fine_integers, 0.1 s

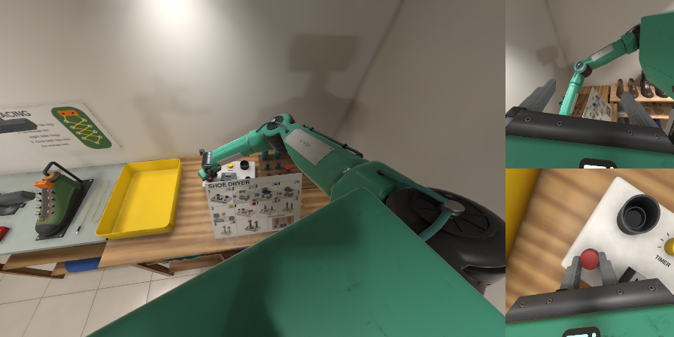R 708 -66 84, 33 10 -94, 27 -96 -1, 29. L 428 205 663, -10 -99 -10, -92 13 -37, 110. Base. Head -27 52. Camera 116 -32 856, 55 -28 -79, -46 -89 0
70850,-6609,8417,-30144,-4145,-5264,2914,42768,20503,66283,9736,-16064,13510,11000,0,0,0,-4726,9076

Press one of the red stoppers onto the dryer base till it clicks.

70988,-6690,8223,-30217,-4144,-5122,2008,43191,20507,66244,9745,-16071,13502,11000,17,3,-1,-4724,9073
